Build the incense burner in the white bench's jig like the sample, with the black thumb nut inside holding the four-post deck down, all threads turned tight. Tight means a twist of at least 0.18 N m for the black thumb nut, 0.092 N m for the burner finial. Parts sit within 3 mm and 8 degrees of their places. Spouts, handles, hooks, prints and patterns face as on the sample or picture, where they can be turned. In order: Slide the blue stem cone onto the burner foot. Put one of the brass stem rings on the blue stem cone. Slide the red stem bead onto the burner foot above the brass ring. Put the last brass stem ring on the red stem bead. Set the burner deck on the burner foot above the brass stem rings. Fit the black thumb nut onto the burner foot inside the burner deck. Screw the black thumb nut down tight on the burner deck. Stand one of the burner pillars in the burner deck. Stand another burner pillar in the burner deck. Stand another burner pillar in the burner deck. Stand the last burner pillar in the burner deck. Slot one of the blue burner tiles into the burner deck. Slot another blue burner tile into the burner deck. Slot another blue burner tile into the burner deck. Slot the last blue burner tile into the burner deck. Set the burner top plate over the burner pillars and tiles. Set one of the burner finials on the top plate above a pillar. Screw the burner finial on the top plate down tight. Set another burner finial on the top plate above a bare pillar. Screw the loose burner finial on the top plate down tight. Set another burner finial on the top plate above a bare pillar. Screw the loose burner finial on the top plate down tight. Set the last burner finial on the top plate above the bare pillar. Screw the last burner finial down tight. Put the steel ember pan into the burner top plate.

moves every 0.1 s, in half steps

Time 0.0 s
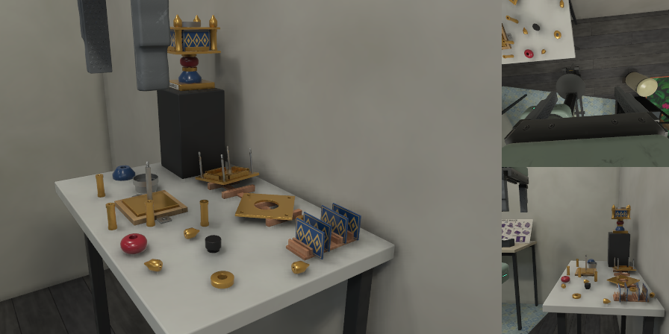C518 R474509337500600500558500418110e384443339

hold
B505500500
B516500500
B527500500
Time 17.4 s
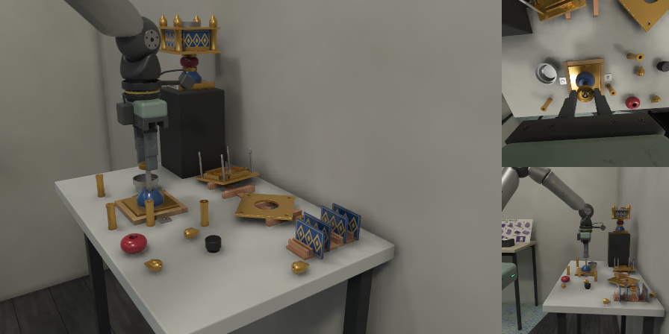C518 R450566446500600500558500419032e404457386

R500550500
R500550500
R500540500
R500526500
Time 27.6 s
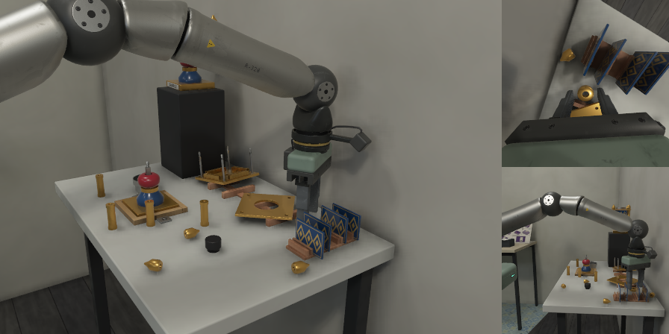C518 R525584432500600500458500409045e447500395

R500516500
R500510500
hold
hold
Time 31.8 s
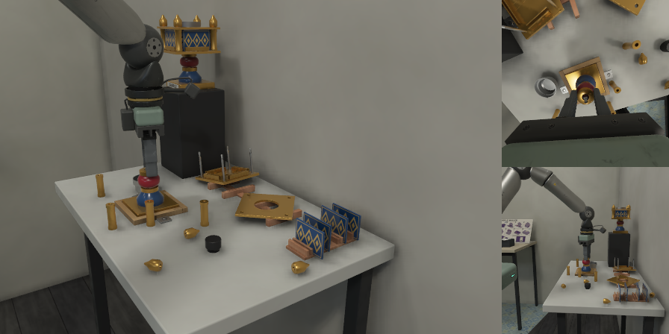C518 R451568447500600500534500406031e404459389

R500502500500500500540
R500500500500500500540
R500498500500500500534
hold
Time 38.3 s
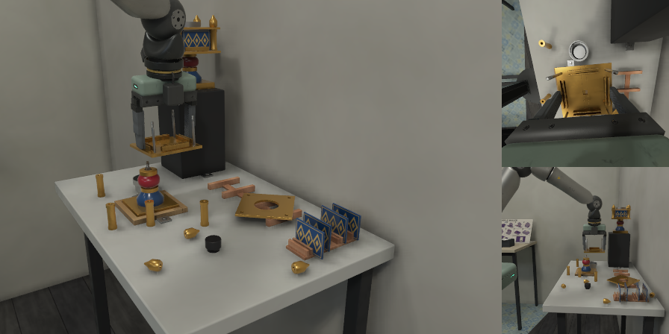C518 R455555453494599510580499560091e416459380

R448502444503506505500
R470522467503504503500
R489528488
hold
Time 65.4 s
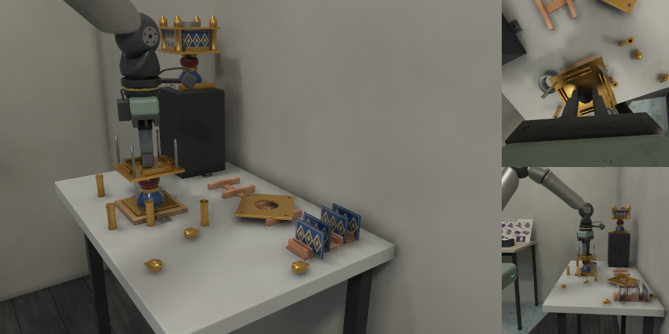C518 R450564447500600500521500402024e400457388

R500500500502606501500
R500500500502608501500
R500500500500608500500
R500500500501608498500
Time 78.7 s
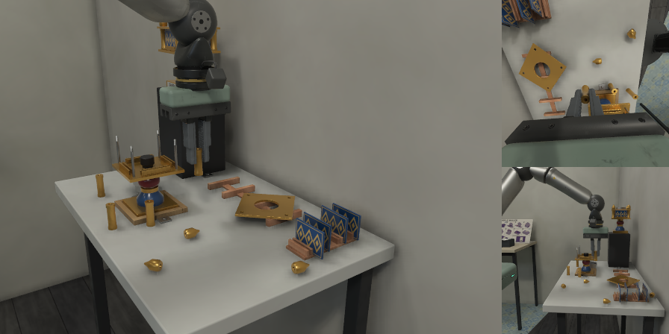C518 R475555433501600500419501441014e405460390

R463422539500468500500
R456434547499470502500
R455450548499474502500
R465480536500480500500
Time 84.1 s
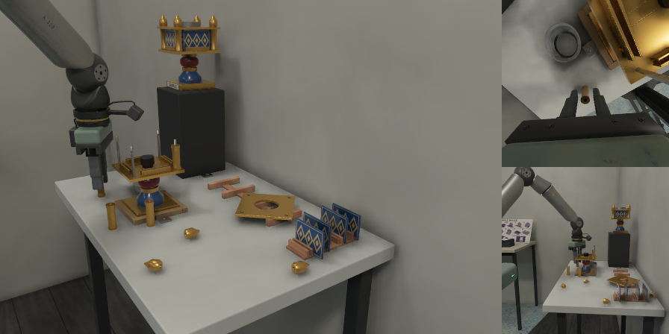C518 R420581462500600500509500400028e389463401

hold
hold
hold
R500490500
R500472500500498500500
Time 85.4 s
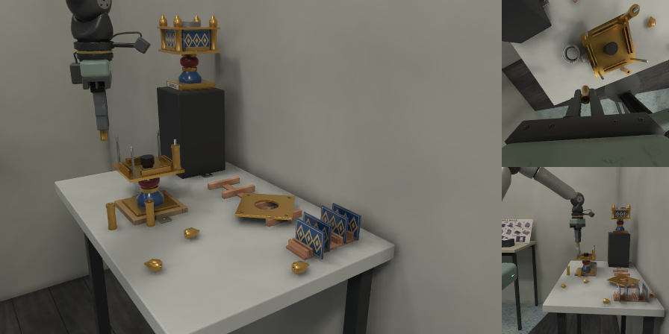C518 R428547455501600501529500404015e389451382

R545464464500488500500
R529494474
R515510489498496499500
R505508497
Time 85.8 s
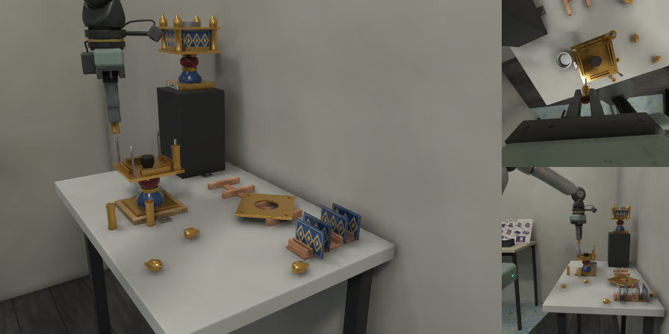C518 R435543450501600500535500406015e391450378

R501502498500500500500
hold
hold
R499514502
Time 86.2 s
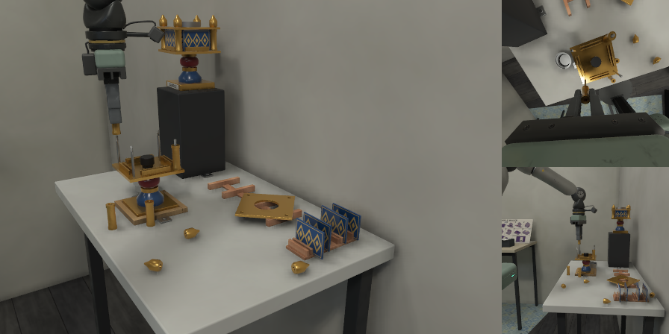C518 R436544449501600500535500406015e391450378

R499530502
R502550501
R500564500
R500558500
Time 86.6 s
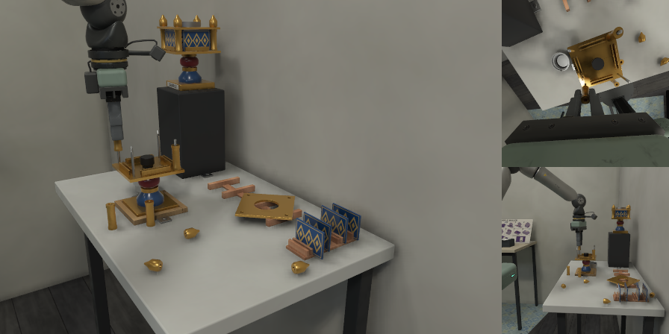C518 R436554450501600500535500406015e392452382

R500540500
R500520500
hold
hold
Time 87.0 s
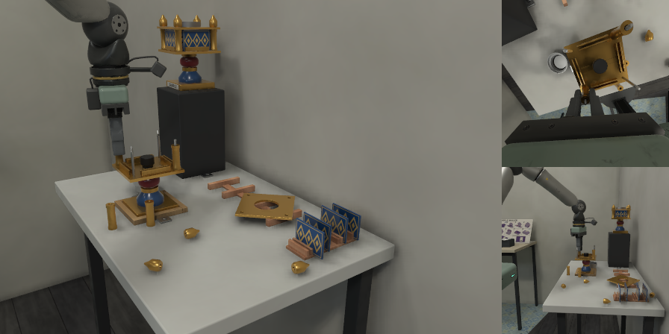C518 R436559450501600501535500406015e393453384

R500502500500500500514
hold
hold
hold
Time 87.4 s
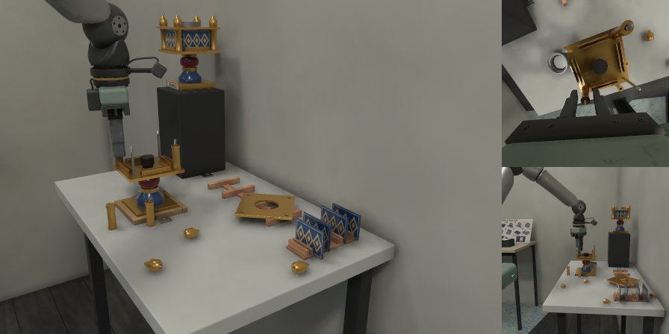C518 R436559450501600500535500406029e393453384

R498488499
R498472499
R501454493500506500500
R502442481499514502500
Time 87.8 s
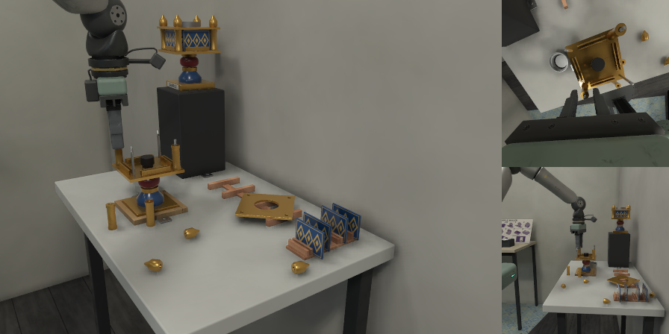C518 R436554449501600500533500406029e392452381

R503458458500524500500
R506500430500532500500
R506538417499534502500
R508560421500534500500
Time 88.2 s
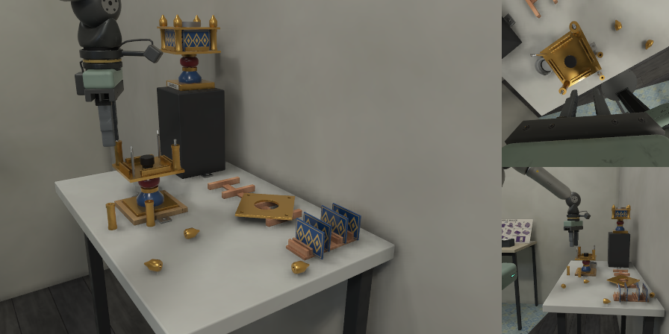C518 R437552436500600500512500401029e390448373

R506574440500534500500
R504580457500534500500
R503574474500528500500
R500556490500518500500
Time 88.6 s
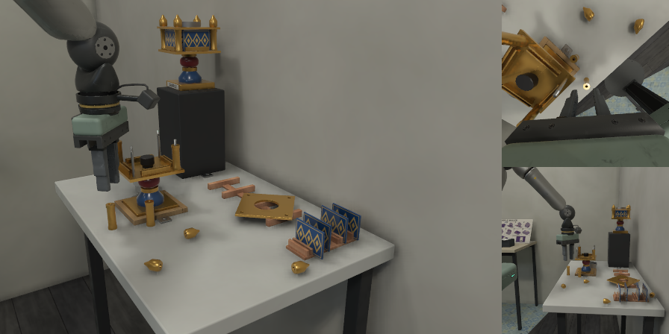C518 R438569425500600500488500401029e392449375

R500534497500510500500
hold
hold
hold
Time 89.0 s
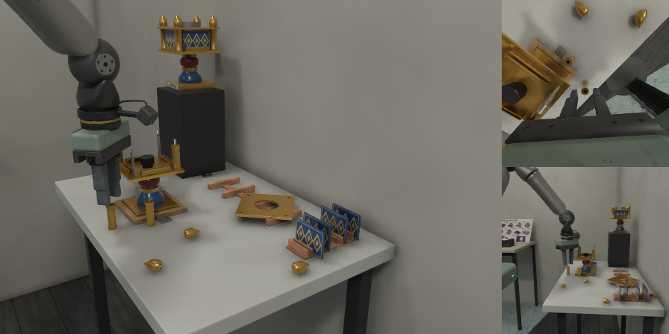C518 R438573425500600500483500401029e394450378

hold
R500518500e500508518
R500536500
R500538503
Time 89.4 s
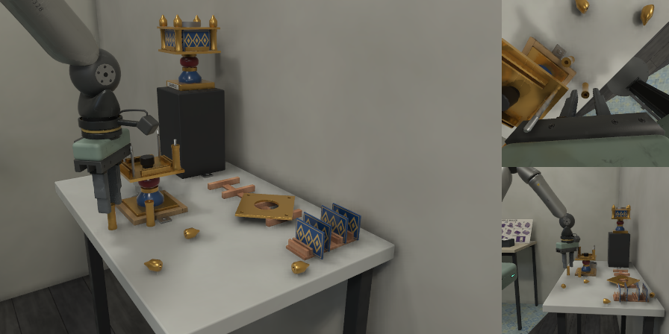C518 R437578425500600500483500401029e394452381

R500530500
R500518500
hold
hold
hold
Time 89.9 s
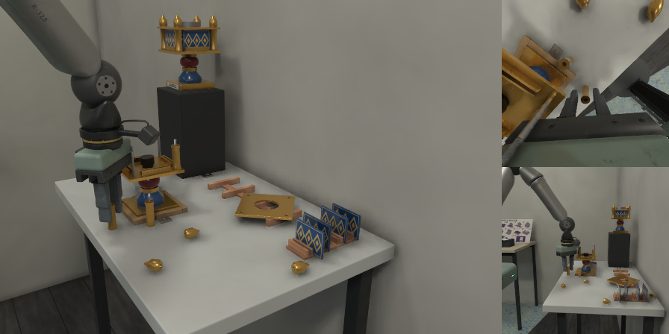C518 R438581425500600500483500401029e395453384

R500500500500500500471
hold
hold
hold
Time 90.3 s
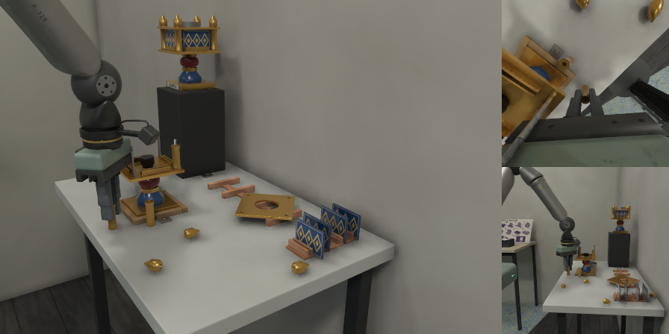C518 R438581425500600500484500401015e395453384

R500490500
R500472500500496500500
R500450500500488500500
R502430501500478500500
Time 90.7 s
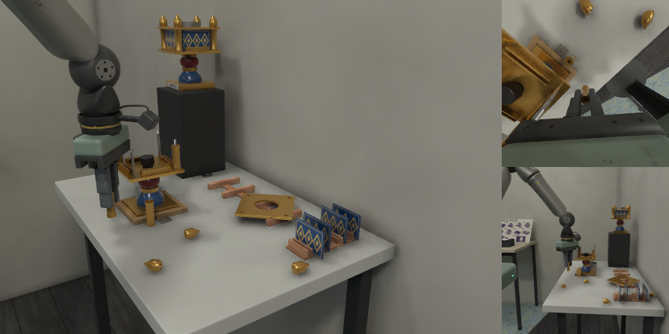C518 R438573425500600501490501401015e394451380

R503414503500472500500
R504408501497470500500
R509404505497468500500
R512406510500468500500
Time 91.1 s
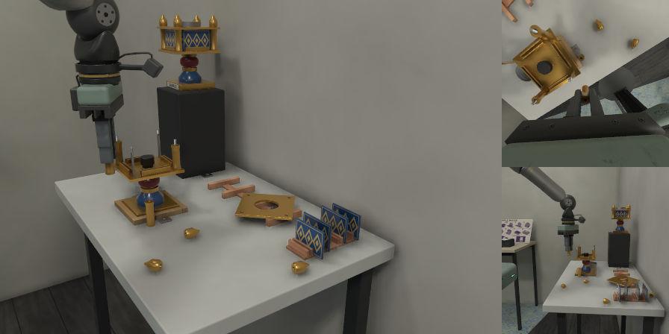C518 R439553426500600500513500401015e390446369

R523418519500468500500
R537438531500470500500
R539468532500476500500
R526502519500486500500
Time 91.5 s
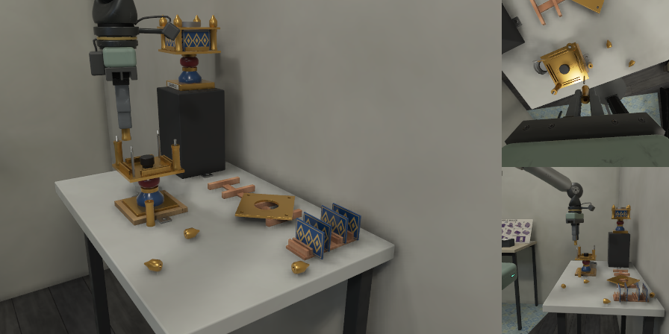C518 R446542432500600500533500406015e391446368

R512516510500492500500
R505512504
hold
hold
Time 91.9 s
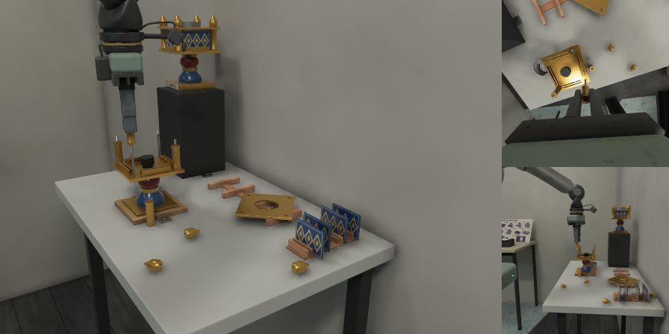C518 R447544432500600500535500406015e392447371

hold
R500514500
R500530500
R500550500
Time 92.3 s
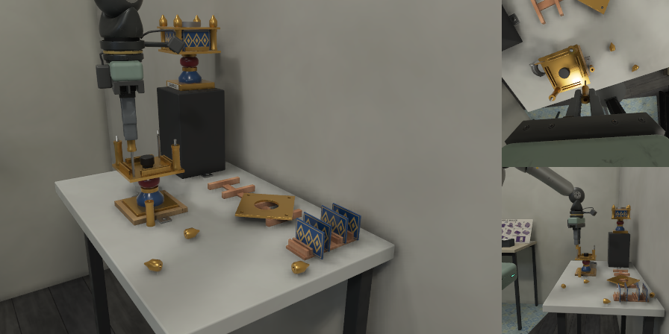C518 R447548432500600500535500406015e393448372

R500564500
R500558500
R500540500
R500520500
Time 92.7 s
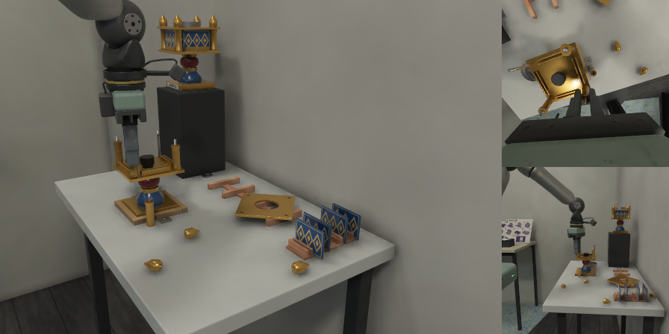C518 R447559432500600500535500406015e396450377

hold
hold
R500502500500500500512
hold
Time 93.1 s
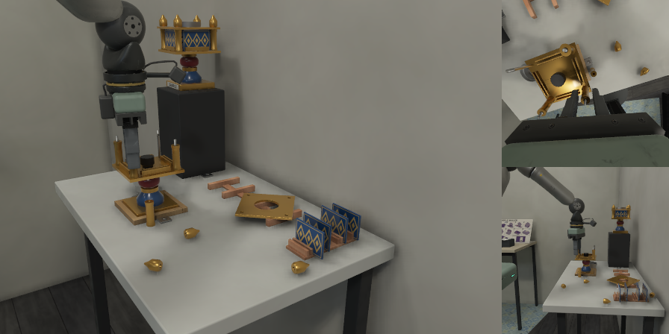C518 R447559432500600500535500406027e396450377

R500496500
R498478499
R498460499500502500500
R494452492502512501500
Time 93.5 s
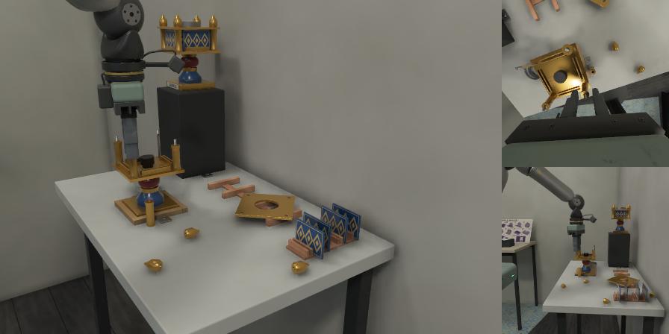C518 R447554432500600500533500406027e395449375

R487456481502524504500
R481468466502532507500
R482484456502536510500
R481500451502538510500
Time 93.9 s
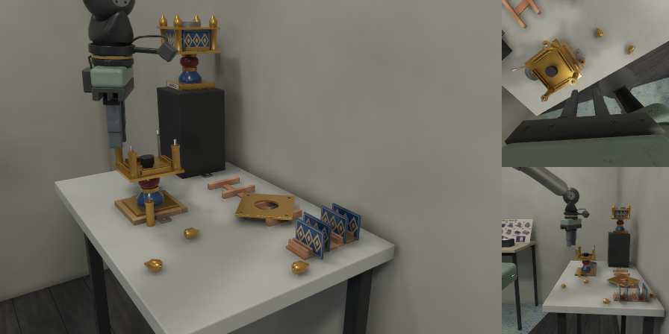C518 R443548424495600503509503400027e391446367

R480514449502538507500
R478522451502538507500
R481526453502538510500
R491532464502536510500
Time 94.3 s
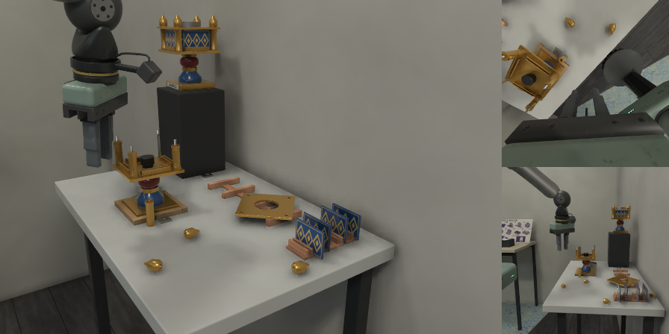C518 R439553414490599507480505402027e389444360

R502540478502536507500
R517540501502538507500
R529536521502538510500
R536530535502538510500
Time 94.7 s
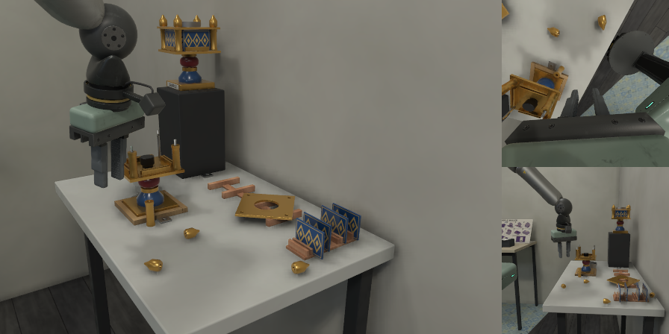C518 R443561415487598512453504412027e393446365

R538526539502538507500
R535526539502536507500
R535526539502536507500e526524547
R532528537502536507500e523526545
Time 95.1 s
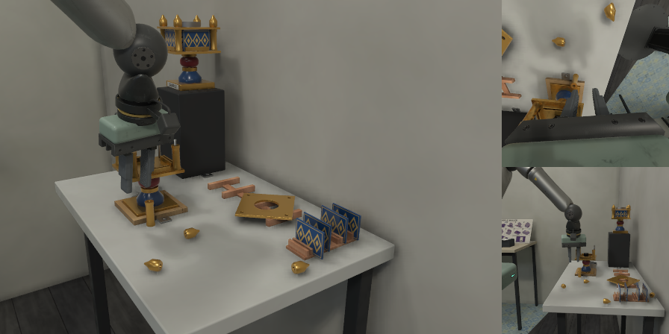C518 R451567424485597517430502429027e400451376

R527530533503534505500
R519528521503526505500
R510524510503516503500
R503514505502508501500
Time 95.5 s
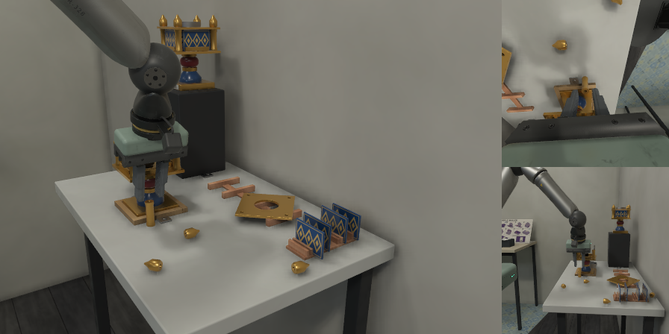C518 R454573428485597521419500442027e404455382

R500504500500502500500
R500500500
hold
R500502500
R500518500
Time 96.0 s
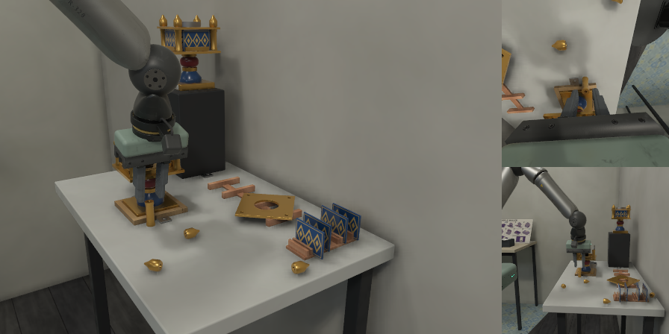C518 R454573428485597521418500442027e405456383

R500534500
R500538500
R500530500
R500516500
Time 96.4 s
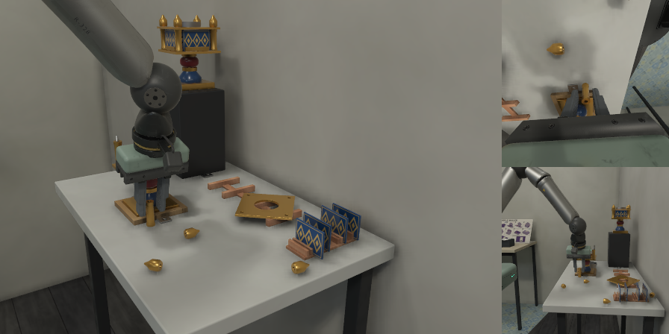C518 R454580428485597521418500442027e408458386

hold
R498500499
hold
R500500500500500500474
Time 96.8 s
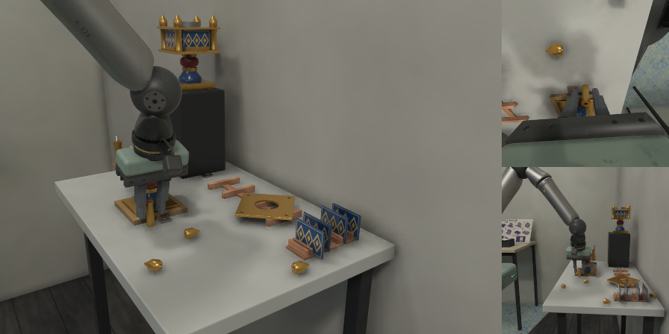C518 R454581428485597521418500442027e408459386

hold
hold
hold
R500496500
R500478500500496500500
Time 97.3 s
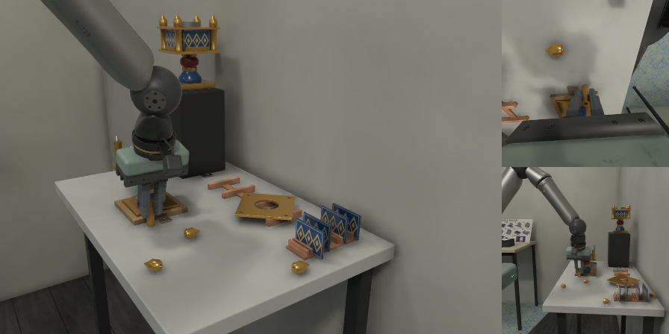C518 R454581428485597521418500442015e408458386

R499456502500488500500
R499426502500478500500
R499406504500470500500
R498394512500464500500
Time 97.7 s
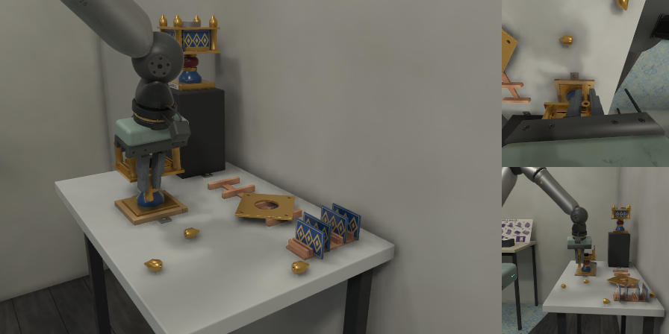C518 R454566429483597519428501430015e403454380

R498394519500462500500
R499400533499462502500
R498410550499462502500
R497436573500462500500
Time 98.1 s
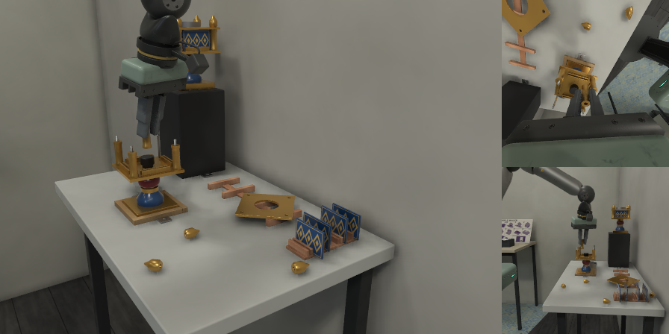C518 R454544436478597512451500413015e401452377

R496464593500462500500
R498492602500464500500
R498510597500468500500
R499522567502476501500
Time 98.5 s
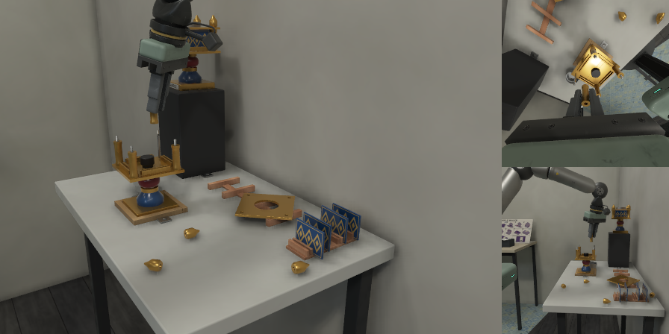C518 R453540456475597505476499403015e406460390

R499526536502486501500
R500518513503494500500
R499506504501498498500
hold
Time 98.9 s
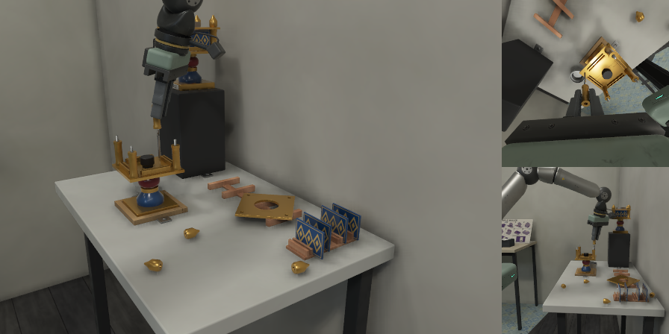C518 R453543461475597505483500401015e408464394

hold
R501514498
R503530500
R503550500
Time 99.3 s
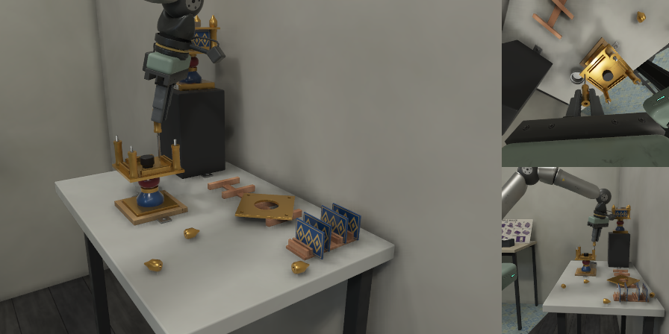C518 R453546461475597505483500401015e408465395

R500564500e505516519
R500558500
R500540500
R500520500
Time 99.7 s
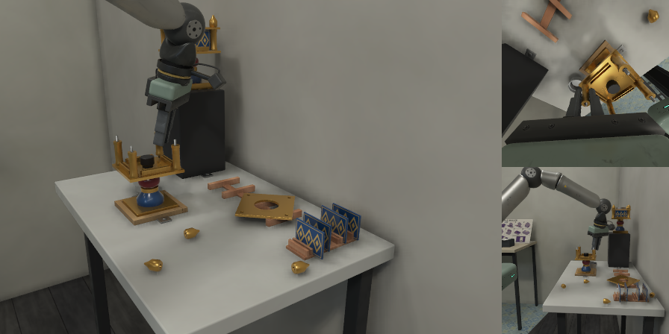C518 R453558461475597505483500401015e410467398

hold
R500500500
hold
R500500500500500500510
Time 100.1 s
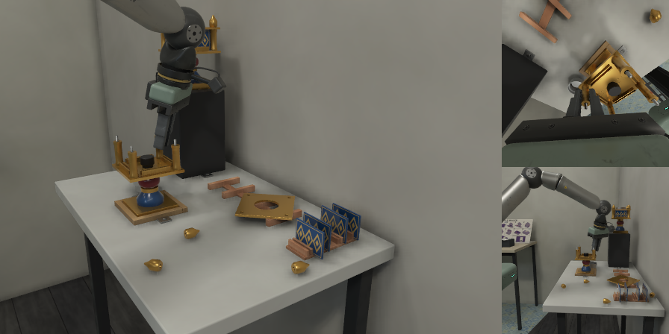C518 R453559461475597505483500401017e410468398

hold
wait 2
R500498500
R500488500
R500476500
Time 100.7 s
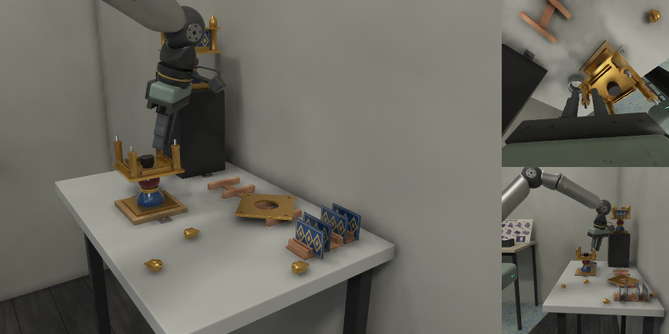C518 R453558461475597505483500401025e409467398

R500468500
R500468500
R500480500
hold
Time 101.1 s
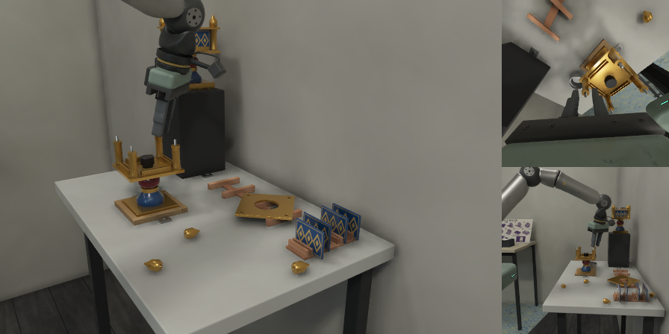C518 R453552461475597505483500401025e409466396

hold
hold
R515492491498504499492
R537486481497512497500
R565492465497518495500
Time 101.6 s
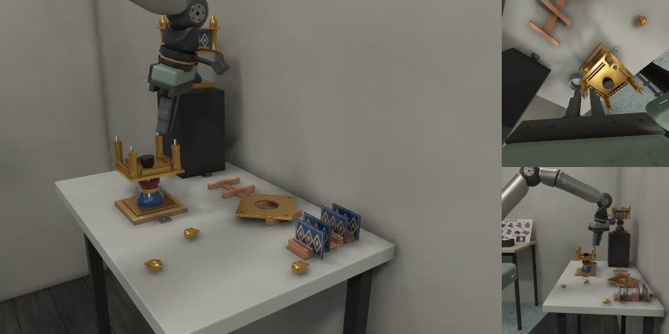C518 R457550459476597504479499402017e410466396

R587504455497522495500
R596512450495526493500
R599520446496526492500
R597522448496526492500
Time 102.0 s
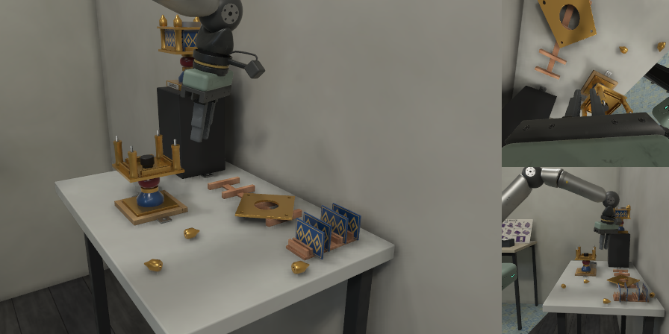C518 R477552448482598505462498408017e417469395

R599524446495526491500
R599526449495526491500
R597526448495526493500
R597526448495526493500
